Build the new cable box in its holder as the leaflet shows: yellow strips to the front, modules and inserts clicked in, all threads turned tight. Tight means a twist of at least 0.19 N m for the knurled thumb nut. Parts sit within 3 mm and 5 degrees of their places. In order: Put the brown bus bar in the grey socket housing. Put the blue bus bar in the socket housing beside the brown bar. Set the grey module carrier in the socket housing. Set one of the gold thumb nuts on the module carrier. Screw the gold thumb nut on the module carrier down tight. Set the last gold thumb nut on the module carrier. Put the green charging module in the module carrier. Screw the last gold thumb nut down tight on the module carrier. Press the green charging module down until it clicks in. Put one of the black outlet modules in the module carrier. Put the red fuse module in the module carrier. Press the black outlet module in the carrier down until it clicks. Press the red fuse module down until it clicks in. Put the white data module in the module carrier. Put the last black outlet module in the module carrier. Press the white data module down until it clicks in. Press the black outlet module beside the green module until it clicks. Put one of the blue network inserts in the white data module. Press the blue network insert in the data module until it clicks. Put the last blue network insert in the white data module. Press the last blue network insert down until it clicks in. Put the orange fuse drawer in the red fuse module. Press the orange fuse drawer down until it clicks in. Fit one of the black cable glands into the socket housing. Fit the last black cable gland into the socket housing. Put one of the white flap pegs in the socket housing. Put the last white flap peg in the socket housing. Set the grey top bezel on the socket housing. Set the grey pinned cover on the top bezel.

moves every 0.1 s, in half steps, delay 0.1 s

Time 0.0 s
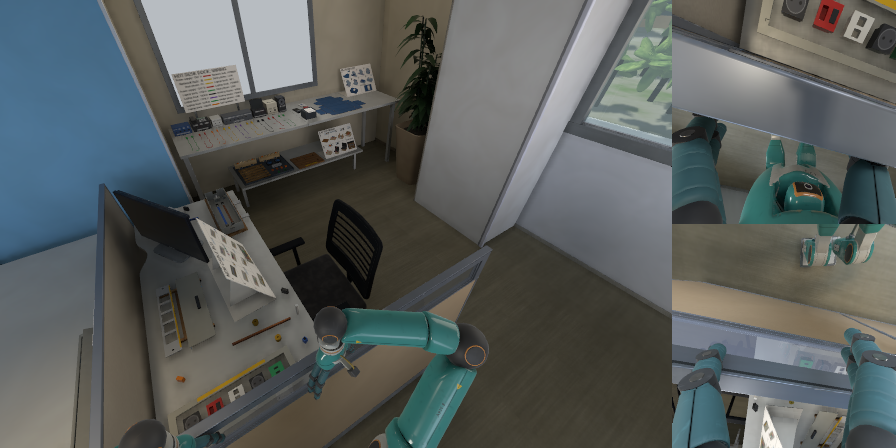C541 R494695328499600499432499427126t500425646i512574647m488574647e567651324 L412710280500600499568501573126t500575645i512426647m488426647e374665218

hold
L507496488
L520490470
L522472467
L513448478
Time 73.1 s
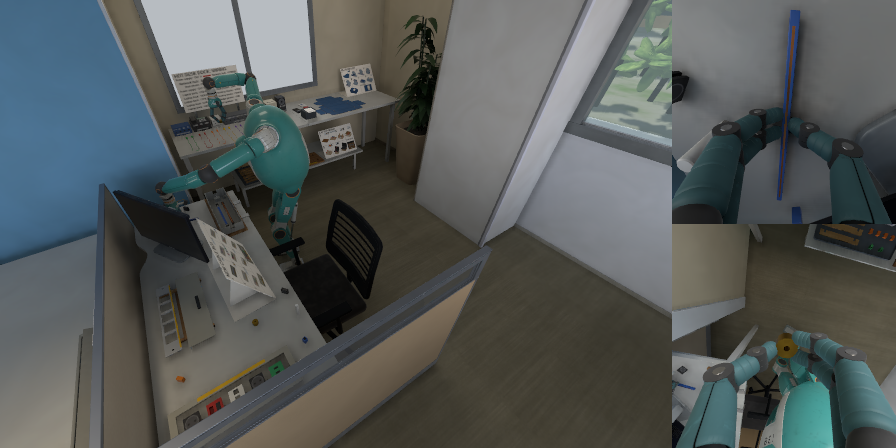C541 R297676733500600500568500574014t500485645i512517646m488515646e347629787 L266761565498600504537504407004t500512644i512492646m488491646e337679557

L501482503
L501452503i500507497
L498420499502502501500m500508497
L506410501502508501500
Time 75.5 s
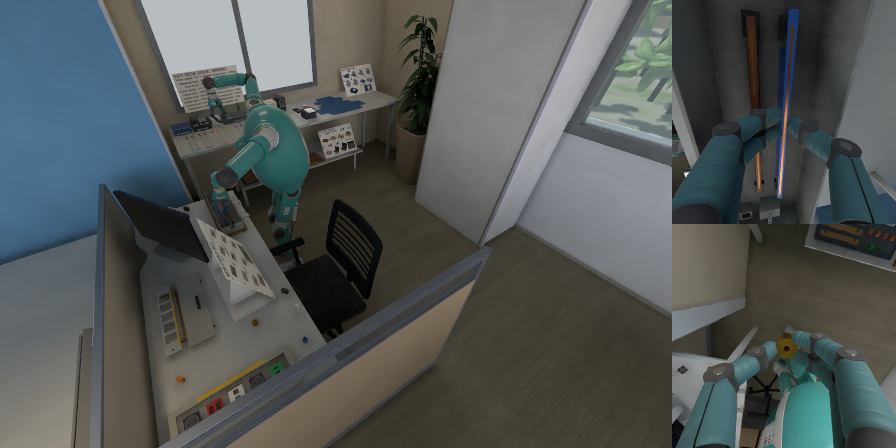C541 R297676733500600500568500574014t500485645i512517646m488515646e347629787 L327755576485598491417482448003t500512645i512491646m488491646e373665525

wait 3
L500506500503500502500
L500514500507500504500
L500514500
L499510502
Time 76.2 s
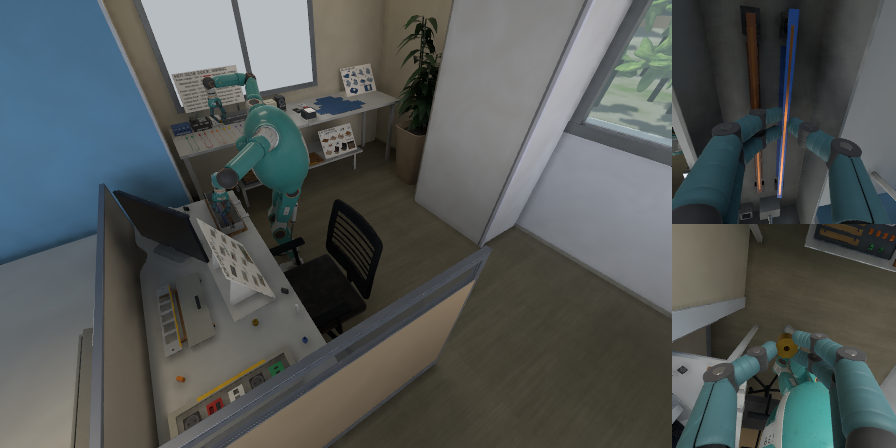C541 R297676733500600500568500574014t500485645i512517646m488515646e347629787 L327756576483598493417482447003t500512645i512491646m488491646e374666524

L499508502
L500508500
hold
L502502501
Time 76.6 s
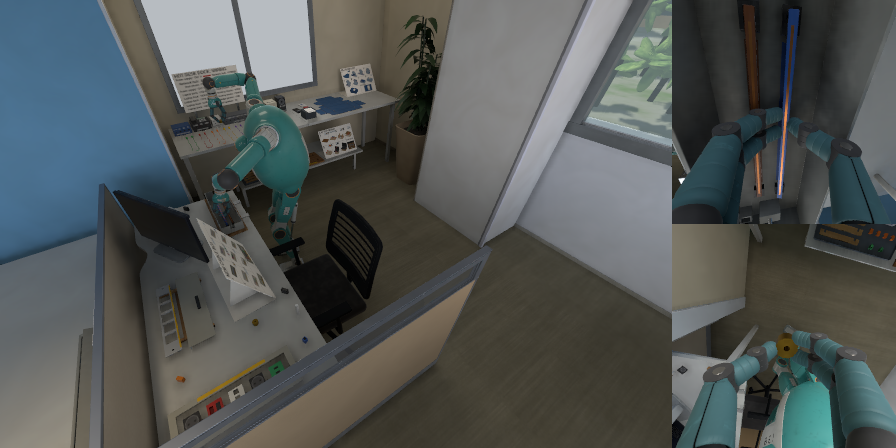C541 R297676733500600500568500574014t500485645i512517646m488515646e347629787 L327758576483598494417482447003t500512645i512492646m488491646e374667524

L502502501
L502504501
hold
hold
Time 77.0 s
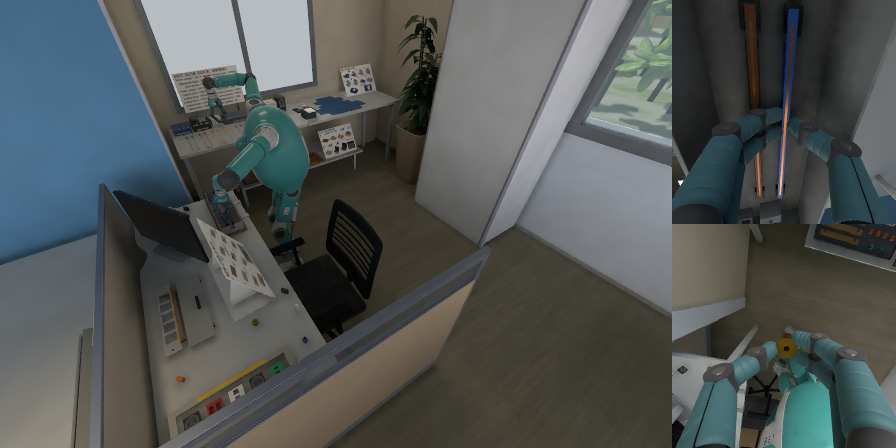C541 R297676733500600500568500574014t500485645i512517646m488515646e347629787 L327759576483598493417482447003t500512645i512492646m488491646e374668524

hold
Rt500509497i500489496
hold
hold
Lt500495499i500503499m500504499
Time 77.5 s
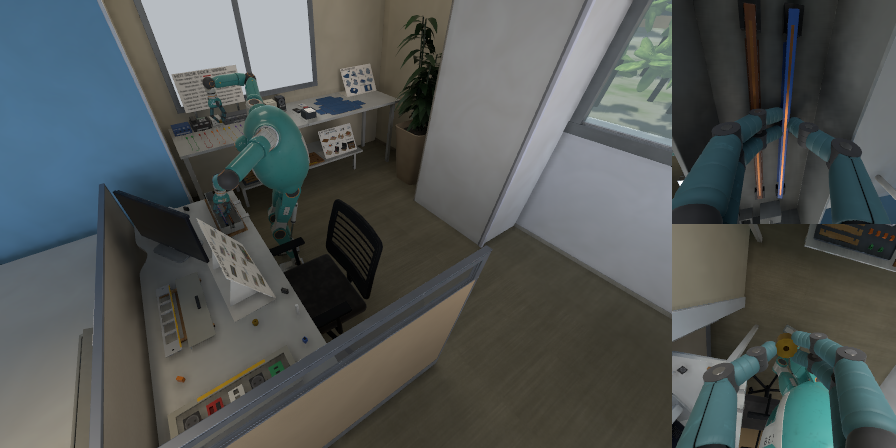C541 R297676733500600500568500574014t500484645i512516646m488515646e347629787 L327759576483598493417482447003t500512645i512492646m488492646e374668524

L500500500t500499500i500501500m500501500
Lt500501500i500498500m500498500
Lt500502499i500497500m500497500
Lt500503499i500496500m500496500
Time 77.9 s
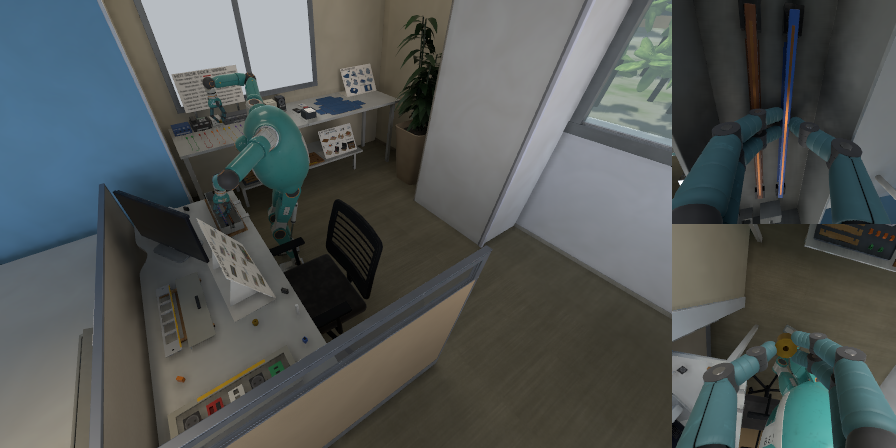C541 R297676733500600500568500574014t500484646i512516646m488514646e347629787 L327759576483598494417482447006t500514646i512491646m488491647e374668524

Lt500505500i500494500m500493500
Rt500511496 Lt500505500i500493500
Lt500505500i500492501m500493500
Lt500505501i500491502m500493501
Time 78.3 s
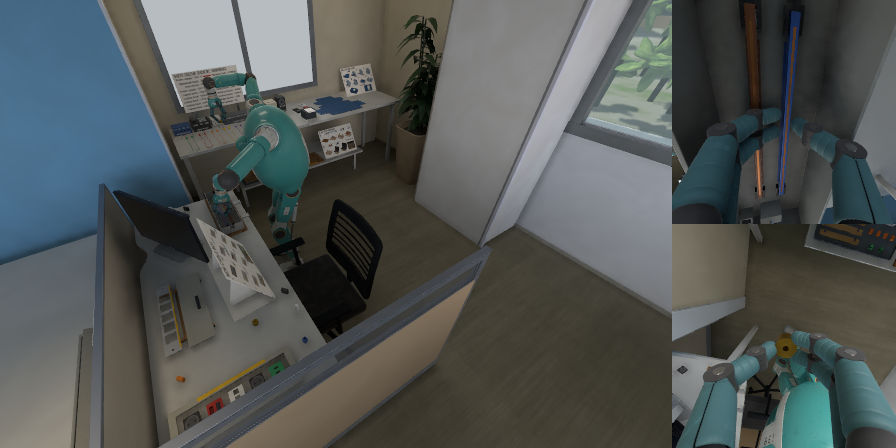C541 R297676733500600500568500574014t500484646i512516646m488514646e347629787 L327758576483598493417482447012t500517645i512488645m488488646e374668524

Lt500505501i500491502m500493501
Lt500505501i500491502
L500504500t500505501i500491503m500493502
L502504501t500505501i500490503
L503504502i500490503m500493502
L503504502i500490503m500493503
L503502502i500489503m500492503
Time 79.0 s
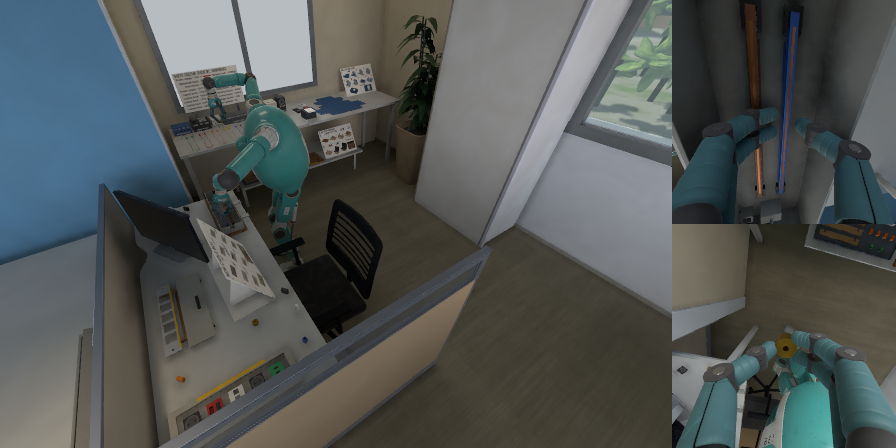C541 R297676733500600500568500574014t500484646i512516646m488514646e347629787 L327758577482598493417481447019t500521645i512485646m488484646e374668524

Li500489503
L505504503i500489503
Lt500502501
Lt500501501
hold
Lt500499500
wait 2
L506482501t500509499i500479501m500483500e499482497
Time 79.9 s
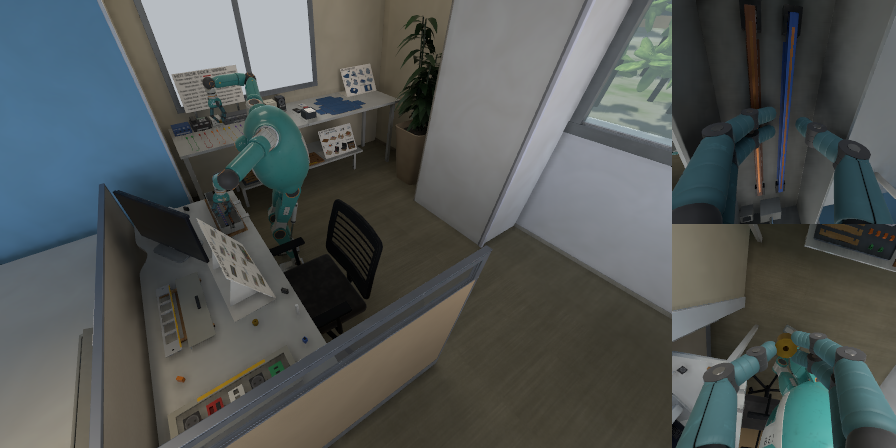C541 R297676733500600500568500574014t500484646i512516646m488514646e347629787 L327758577483598493417482447022t500522646i512483647m488483647e374667524

L506454501501498498500t500520498i500468499m500472499e504464493
L503428499502496501500t500524499i500461496m500469497e514452492
L502412492502494501500i500483498m500482499
L510416471501488498500i500498500m500494500
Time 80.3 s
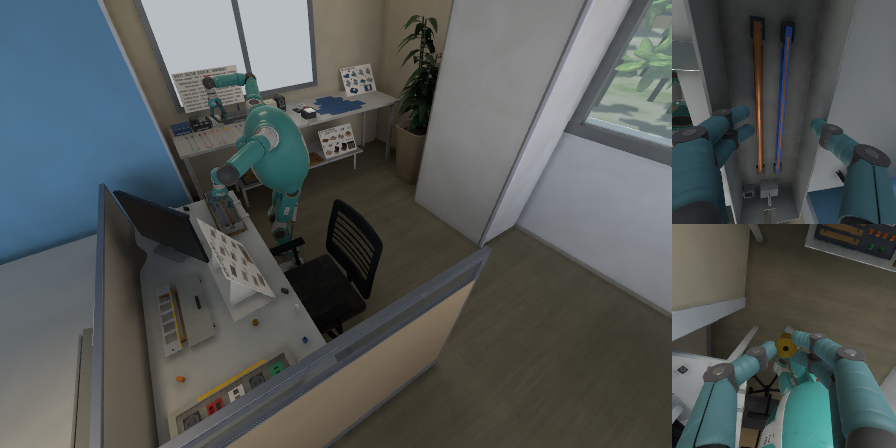C541 R297676733500600500568500574014t500484646i512516646m488514646e347629787 L328746576483598494418482445073t500542645i512450646m488455646e376661523

L519424448502484497500i500506501m500502500
L526432432504478498500i500505501m500503500
L530438422503474499500
L533440422504472498500
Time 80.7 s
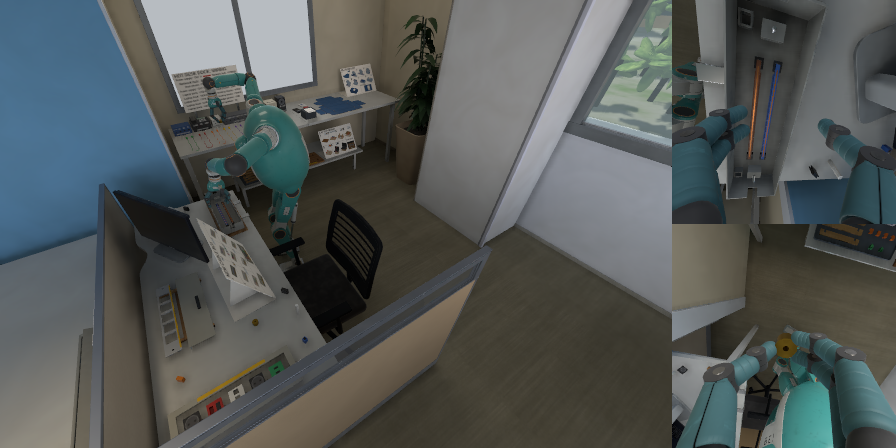C541 R297676733500600500568500574014t500484646i512516646m488514646e347629787 L332729564485599493427484434077t500547645i512453646m488454646e390647520

L535440421504472498500i500501500
L534442423503472499500
L535442421503472499500
L537442422503474499500
